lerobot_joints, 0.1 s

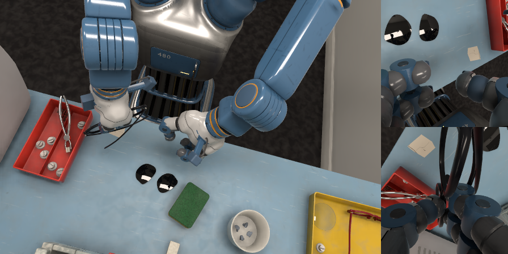R joints -26 42 -11 68 -19 72 -16, 572 -68 173, 13 -8 -99, 77 63 5, 0, tips 0 -11 115, 15 9 120, -15 9 120. L joints 3 34 9 85 8 51 78, 569 80 136, 17 -53 -83, -22 -84 49, 21, tips 0 22 108, 15 -22 109, -15 -22 109. Torso joints 141. Camera 774 71 719, -39 5 -92, -22 96 14
{"right_j1.pos": -26.5, "right_j2.pos": 41.8, "right_j3.pos": -10.9, "right_j4.pos": 67.9, "right_j5.pos": -19.4, "right_j6.pos": 72.4, "right_j7.pos": -15.9, "right_grip.pos": 0, "right_thumb_x.pos": 0.0, "right_thumb_y.pos": -10.8, "right_thumb_z.pos": 115.0, "right_index_x.pos": 15.3, "right_index_y.pos": 8.9, "right_index_z.pos": 120.0, "right_middle_x.pos": -15.3, "right_middle_y.pos": 8.9, "right_middle_z.pos": 120.0, "left_j1.pos": 2.7, "left_j2.pos": 34.1, "left_j3.pos": 9.0, "left_j4.pos": 84.6, "left_j5.pos": 8.3, "left_j6.pos": 51.0, "left_j7.pos": 77.7, "left_grip.pos": 19, "left_thumb_x.pos": 0.0, "left_thumb_y.pos": 22.4, "left_thumb_z.pos": 107.6, "left_index_x.pos": 15.2, "left_index_y.pos": -21.7, "left_index_z.pos": 108.9, "left_middle_x.pos": -15.2, "left_middle_y.pos": -21.7, "left_middle_z.pos": 108.9, "t1.pos": 140.7}

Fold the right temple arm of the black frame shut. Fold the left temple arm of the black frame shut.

{"right_j1.pos": -27.1, "right_j2.pos": 47.3, "right_j3.pos": -14.1, "right_j4.pos": 59.2, "right_j5.pos": -15.9, "right_j6.pos": 83.3, "right_j7.pos": -3.1, "right_grip.pos": 0, "right_thumb_x.pos": 0.0, "right_thumb_y.pos": -0.2, "right_thumb_z.pos": 108.2, "right_index_x.pos": 16.1, "right_index_y.pos": -3.7, "right_index_z.pos": 113.0, "right_middle_x.pos": -16.1, "right_middle_y.pos": -3.7, "right_middle_z.pos": 113.0, "left_j1.pos": -2.5, "left_j2.pos": 32.7, "left_j3.pos": 5.0, "left_j4.pos": 86.8, "left_j5.pos": -0.6, "left_j6.pos": 49.7, "left_j7.pos": 78.4, "left_grip.pos": 18, "left_thumb_x.pos": 0.0, "left_thumb_y.pos": 22.1, "left_thumb_z.pos": 107.0, "left_index_x.pos": 15.2, "left_index_y.pos": -20.8, "left_index_z.pos": 108.9, "left_middle_x.pos": -15.2, "left_middle_y.pos": -20.8, "left_middle_z.pos": 108.9, "t1.pos": 140.7}
